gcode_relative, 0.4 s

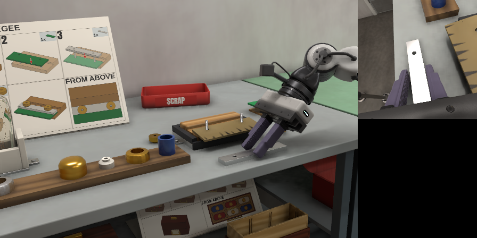R 581 196 817, -17 72 -68, 97 24 0, 29. Base. Camera -120 494 1128, 93 -20 -31, -22 -97 -5

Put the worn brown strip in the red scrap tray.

G91 G1 X0.0 Y0.0 Z3.5 A0.0 B0.0 C0.0 S45.9
